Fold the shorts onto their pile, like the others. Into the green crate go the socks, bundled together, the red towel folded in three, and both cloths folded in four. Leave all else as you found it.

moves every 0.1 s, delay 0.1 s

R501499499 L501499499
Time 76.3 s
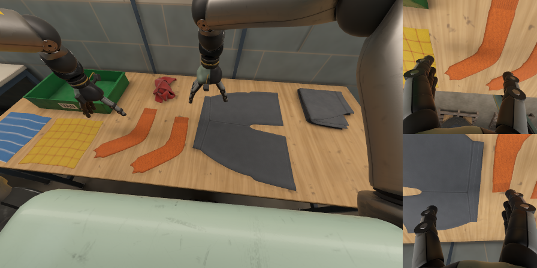C557 R504603364499600500400499508126t500425645i523574647m500574647r477574647e557511312 L392614353501600500600499492126t500576645i523426647m500426647r477426647e378507286 E505557

E490498
E466493
E432487
E400481
E379477
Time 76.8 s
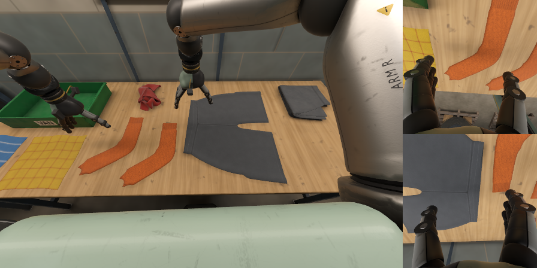C555 R481603363499600499400499490126t500425645i523574647m500574647r477574647e543512321 L373614333501600500600499510126t500576645i523426647m500426647r477426647e371507264 E495555

E374476
E387478
E415483
hold
hold
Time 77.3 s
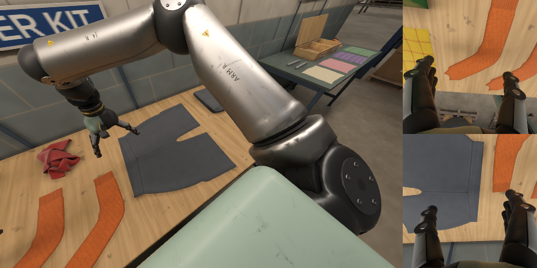C549 R412605330500600499423499436126t500425645i523574647m500574647r477574647e487514329 L340616245501600501577499564126t500576645i523426647m500426647r477426647e377509186 E461549

hold
hold
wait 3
E503500
E517500
E542499
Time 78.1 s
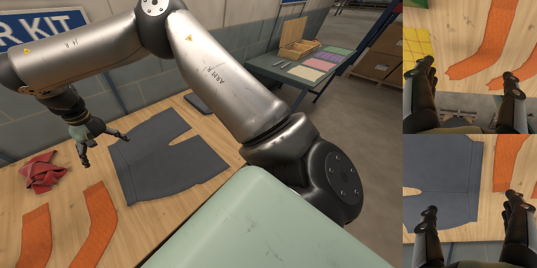C548 R408605326500600499426499433126t500425645i523574647m500574647r477574647e483514329 L340616238501600501574499567126t500576645i523426647m500426647r477426647e379509181 E458548

E572498
E602497
E627496
E646495
E657494
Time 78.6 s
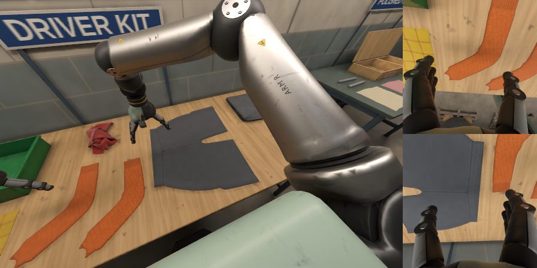C547 R452605354500600499405499468126t500425645i523574647m500574647r477574647e521514327 L354617300501600500595499532126t500576645i523426647m500426647r477426647e368510232 E481547

E661494
E656495
E642496
E621496
E594497
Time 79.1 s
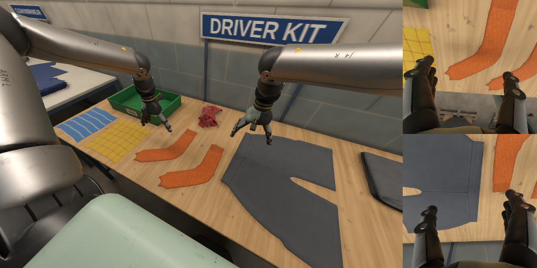C546 R558606347499600500413499549126t500425645i523574647m500574647r477574647e584514277 L453617385501600500587499451126t500576645i523426647m500426647r477426647e411510330 E530546

E562498
hold
hold
hold
hold
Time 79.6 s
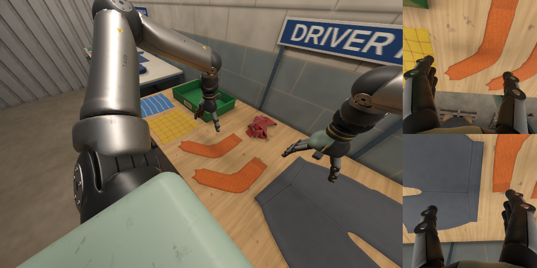C545 R593606320499600500435499576126t500425645i523574647m500574647r477574647e594515246 L507617391501600499565499424126t500576645i523426647m500426647r477426647e449510353 E550545

hold
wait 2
E493502
E471506
E438513
E405521
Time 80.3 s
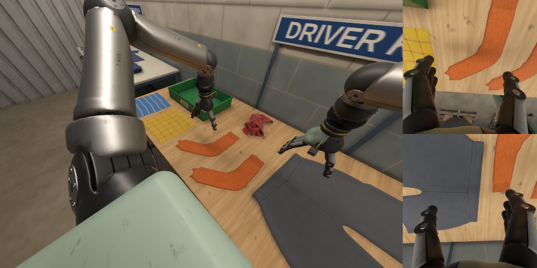C546 R588606326499600500430499572126t500425645i523574647m500574647r477574647e593514252 L497617391501600499570499428126t500576645i523426647m500426647r477426647e442510350 E546546

E380526
E366529
E368529
E384526
E413519
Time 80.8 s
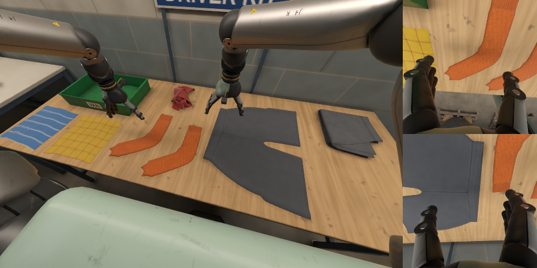C554 R513603363499600500401499515126t500425645i523574647m500574647r477574647e562512307 L401615360501600500599499485126t500576645i523426647m500426647r477426647e382508294 E509554

E448511
hold
hold
hold
hold
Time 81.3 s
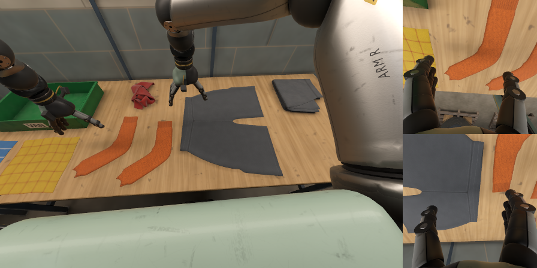C557 R482603363499600499400499491126t500425645i523574647m500574647r477574647e543511321 L374614334501600500600499509126t500576645i523426647m500426647r477426647e371507265 E495557

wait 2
B501499500
B505494500
B513486500
B521477500
B529468500
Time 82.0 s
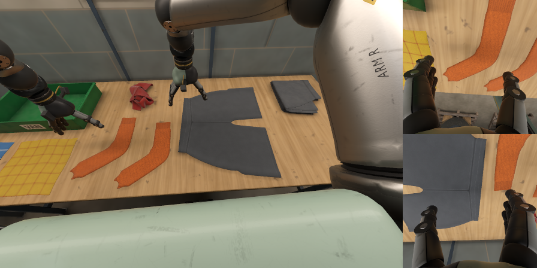C557 R482602364500600500400500491126t500425645i523574647m500574647r477574647e543511321 L374614335501600501600499509126t500576645i523426647m500426647r477426647e372507265 E495557

B535461500
B540456500
B542454500
B541454501
B540456501
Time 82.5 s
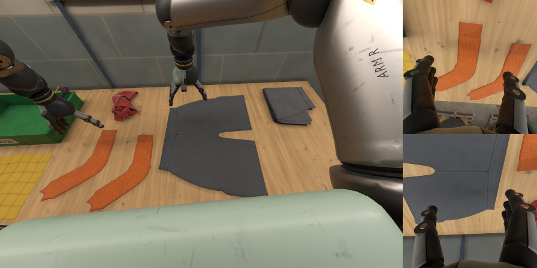C557 R482603363499600499400499491126t500425645i523574647m500574647r477574647e540511318 L374614334501600500600499509126t500576645i523426647m500426647r477426647e369507262 E495557

B537460500
B532465499
B525471500
B518480500
B509490500
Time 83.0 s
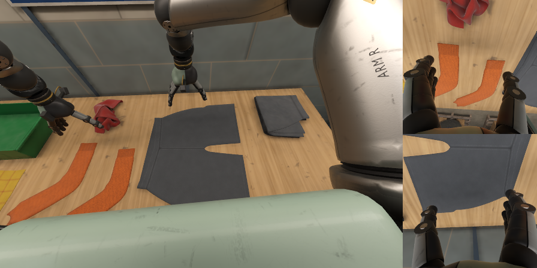C557 R481603363499600499400499491126t500425645i523574647m500574647r477574647e541511319 L373614333501600500600499509126t500576645i523426647m500426647r477426647e369507262 E495557

hold
hold
L499499498
hold
hold
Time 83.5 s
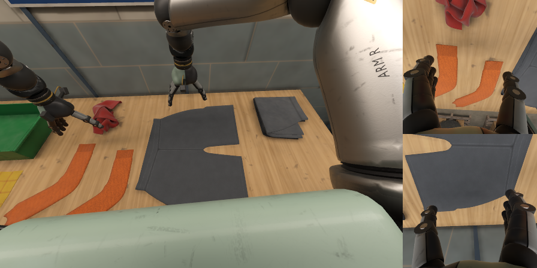C557 R482602363500600500400500491126t500425645i523574647m500574647r477574647e543511322 L374614334501600500600499509126t500576645i523426647m500426647r477426647e372507265 E495557

hold
hold
hold
hold
R502500499
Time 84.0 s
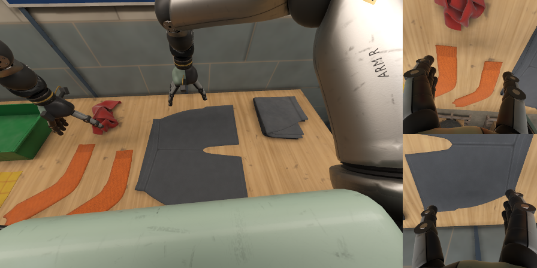C557 R482603363499600499400499491126t500425645i523574647m500574647r477574647e543511321 L374614334501600500600499509126t500576645i523426647m500426647r477426647e371507265 E495557

R505502502t500502501i500499500m500499500r500499500
R509504504t500507502i500496501m500496501r500496501
R514507507t500503500i500497500m500497500r500497500
R517509509t500504502i500498501m500498501r500498501
R519510510t500515504i500492502m500492502r500492502
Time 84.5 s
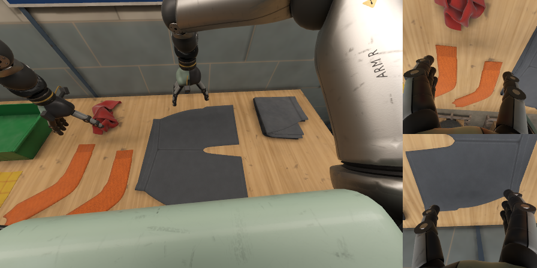C557 R486605366499600499400499491124t500429646i523570647m500570647r477570647e545512322 L374614334501600500600499509126t500576645i523426647m500426647r477426647e371507265 E495557

R519510510t500500498i500499499m500499499r500499499
R519510511t500498498i500499499m500499499r500499499
R518511511t500496496i500500498m500500498r500500498
R518510510t500500498i500497499m500497499r500497499
R519510510t500503499i500496500m500496500r500496500
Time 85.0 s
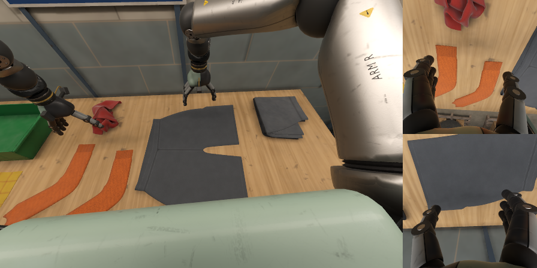C557 R495611373499600499400499491117t500432646i523566647m500566647r477566647e550516324 L374614334501600500600499509126t500576645i523426647m500426647r477426647e371507265 E495557

R519510511t500504500i500495500m500495500r500495500
R519511511t500504500i500495500m500495500r500495500
R519511511i500496500m500496500r500496500
R518510510t500504500i500495500m500495500r500495500
R518510510i500495500m500495500r500495500
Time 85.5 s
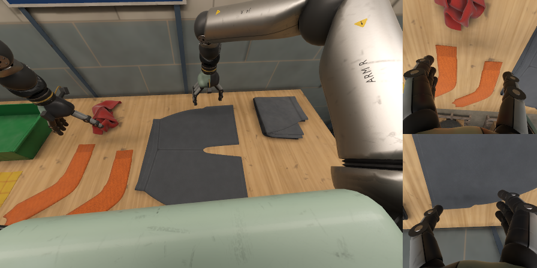C557 R505618379499600499400499491105t500437645i523560647m500560647r477560647e554520326 L374614334501600500600499509126t500576645i523426647m500426647r477426647e371507265 E495557

R519510510t500504500i500495500m500495500r500495500
R519510511i500495500m500495500r500495500
R518510511t500504500i500495500m500495500r500495500
R518511510t500504500i500495500m500495500r500495500e503514504
R518510510t500505500i500495500m500495500r500495500e503517505
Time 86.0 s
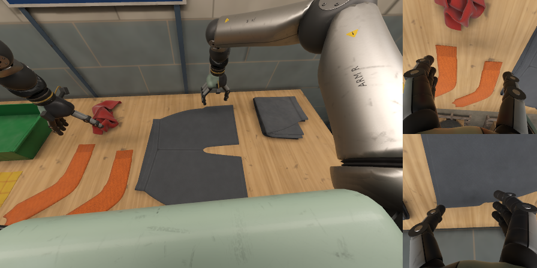C557 R514624386500600499400500491092t500442645i523552647m500552647r477552647e557524328 L374614334501600500600499509126t500576645i523426647m500426647r477426647e371507265 E495557

R519510511t500505500i500496500m500496500r500496500
R518510511t500505500i500495500m500495500r500495500
R518511510i500496500m500496500r500496500
R518510510501500500500t500505500i500495500m500495500r500495500e501518504
R518510510i500496500m500496500r500496500e500519504
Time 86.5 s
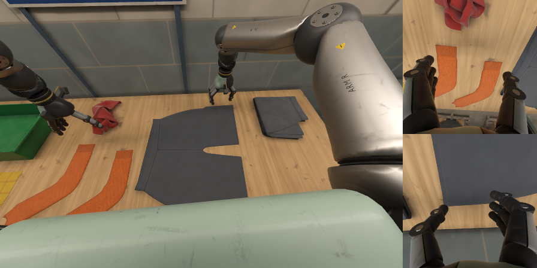C557 R524630392500600500400500491080t500448645i523545647m500545647r477545647e559531329 L374614333501600500600499509126t500576645i523426647m500426647r477426647e371507264 E495557

R519511510t500506500i500495500m500495500r500495500e497515503
R518510511t500508500i500496500m500496500r500496500e495516503
R518509510t500504500i500496500m500496500r500496500e495518503
R514507507t500503500
R509505504t500504500
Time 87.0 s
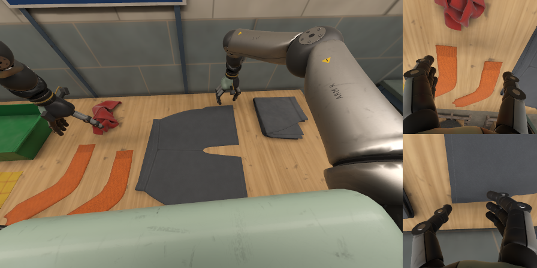C557 R533636398500600500400500491067t500455645i523539647m500539647r477539647e560540331 L374614333501600500600499509126t500576645i523426647m500426647r477426647e371507265 E495557

hold
Rt500501500
Rt500507499i500496500m500496500r500496500
Rt500501500i500499500m500499500r500499500
Rt500503500i500499500m500499500r500499500
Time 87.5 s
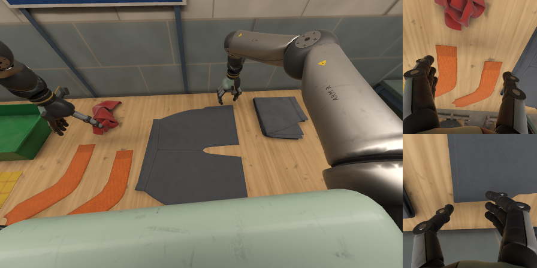C557 R535637399500600500400500491059t500460645i523537647m500537647r477537647e559542331 L374614333501600500600499509126t500576645i523426647m500426647r477426647e371507265 E495557

Rt500499500i500501500m500501500r500501500
R502499497t500500499
R503499496t500500499
Rt500500499i500501500m500501500r500501500
Rt500500501
Rt500500501
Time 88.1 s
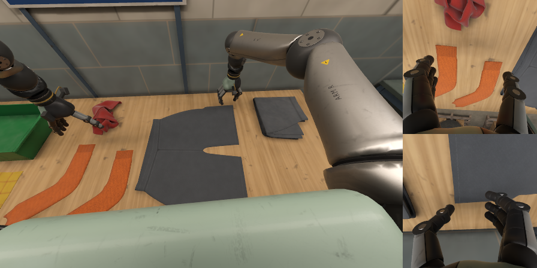C557 R535637399500600500400500491060t500460645i523538647m500538647r477538647e560541331 L374614333501600500600499509126t500576645i523426647m500426647r477426647e371507265 E495557

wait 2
L500498499
L498497498501499500500
L496496497501498500500
L493496496501497500500
L491495496502496500500
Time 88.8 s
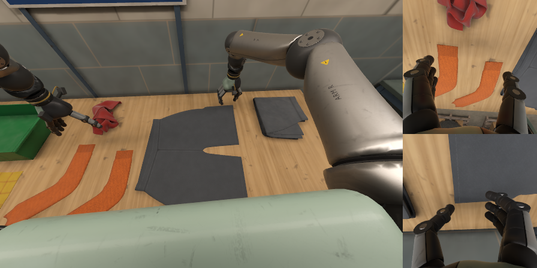C557 R535637399500600500400500491060t500460645i523538647m500538647r477538647e560541331 L372613333501600501599499511126t500576645i523426647m500426647r477426647e370507263 E495557

L489494494502496500500
L487493493502495500500
L485493493503494499500e496501488
L484493492503494499500e496501486
L484493490503493499500e494503484
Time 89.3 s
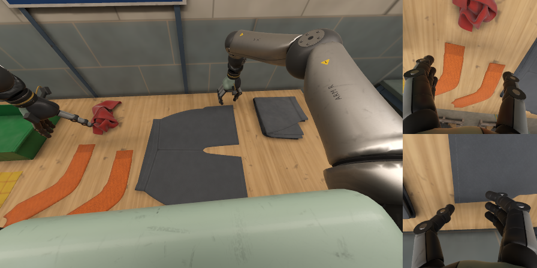C557 R535637399500600500400500491060t500460645i523538647m500538647r477538647e560541331 L364610330502600506598497521126t500576645i523426647m500426647r477426647e367508257 E495557

L484494489504492498500e493504483
L483496488504492497500
L483497488504492497500
L485499488504492497500
L487501488504492496500
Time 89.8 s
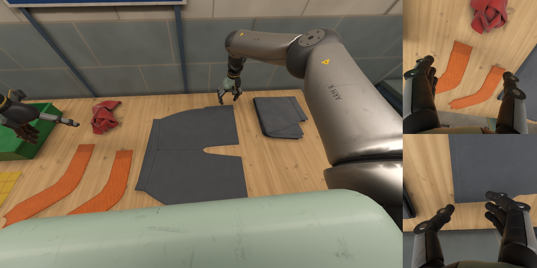C557 R535637399500600500400500491060t500460645i523538647m500538647r477538647e561541331 L355608325506599514593490534126t500576645i523426647m500426647r477426647e363511245 E495557

L489503488504492495500
L491505489504492494500
L494507491504492494500
L498509492504492493500
L502511495504493493500
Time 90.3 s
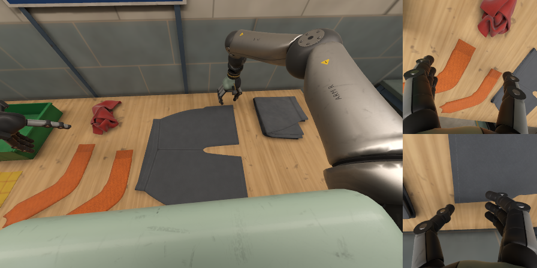C557 R535637399500600500400500491060t500460645i523538647m500538647r477538647e561541331 L349611320513596523585477547126t500576645i523426647m500426647r477426647e358520233 E495557

L506513498504495492500e492527490
L509515500504496492500e492531493
L513516504504496491500e493532495
L518515508503497491500e494532501
L523514512503499491500e494533504
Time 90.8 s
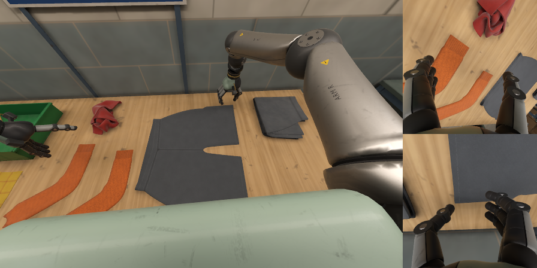C557 R535637399500600500400500491060t500460645i523538647m500538647r477538647e561541331 L354619322526591532575460552126t500576645i523426647m500426647r477426647e354534227 E495557

L526513515503500492500e495534508
L530511519503501492500e496532513
L533509522503502492500
L535506523503503493500
L538502525503504494500e501526523
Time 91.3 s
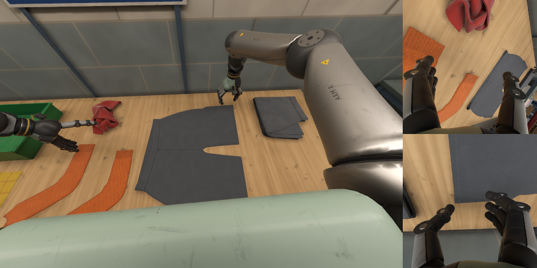C557 R535637399500600500400500491060t500460645i523538647m500538647r477538647e561541331 L369626332541584536569446549126t500576645i523426647m500426647r477426647e353550232 E495557

L540499527503505494500e502519527
L541495528503507495500e504515531
L543493528503508497500e505512534
L543491527503508498500e506507535
L543489525502508499500e508502535
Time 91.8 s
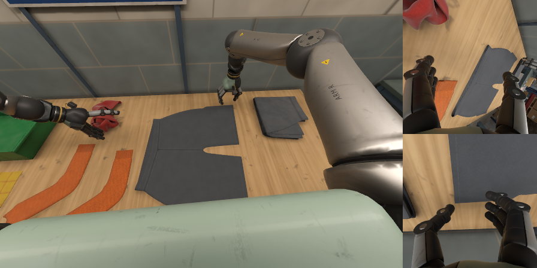C557 R535637399500600500400500491060t500460645i523538647m500538647r477538647e561541331 L391625348552578534569438537126t500576645i523426647m500426647r477426647e354559246 E495557

L545489524501508500500e510500539
L546490522501509501500e512498541
L549493519499511502500e516493545
L551496515497512503500e520488547
L550499511496511505500e523486546
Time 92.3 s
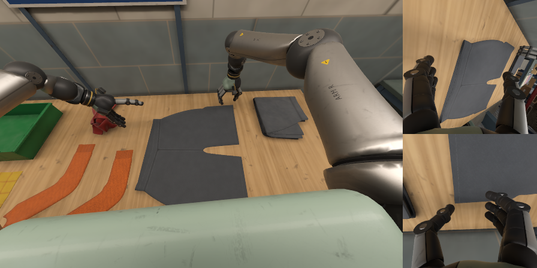C557 R535637399500600500400500491060t500460645i523538647m500538647r477538647e561541331 L417621360557579524575439524126t500576645i523426647m500426647r477426647e359558267 E495557

L546502507496511506500e525485544
L541503505496511508500e527480543
L533503503496510509500e530477538
L526502502496508510500e531477534
L520500502497507511500e531477530
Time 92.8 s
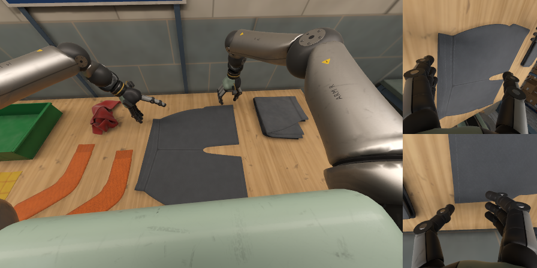C557 R535637399500600500400500491060t500460645i523538647m500538647r477538647e560541331 L438623363548587506586451512126t500576645i523426647m500426647r477426647e372548288 E495557

L515499502498506512500e532476527
L510498502498505512500e531477523
L506496503499505512500e531476520
L502495504499504512500e530478517
L499494505500502512500e528478513
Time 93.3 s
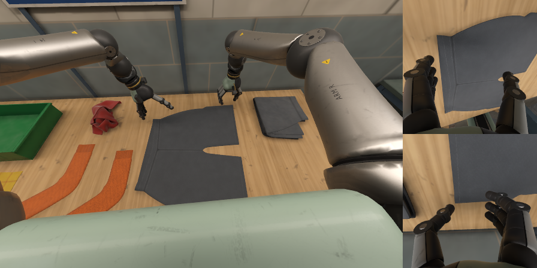C557 R535637399500600500400500491060t500460645i523538647m500538647r477538647e560541331 L444623365528596498596472504126t500576645i523426647m500426647r477426647e387535301 E495557

L497493505501502511500e526478510
L496491505501502510500e524483509
L495491504501501509500e522485507
L495492504501501508500e521486506
L495492504501501507500e518489505
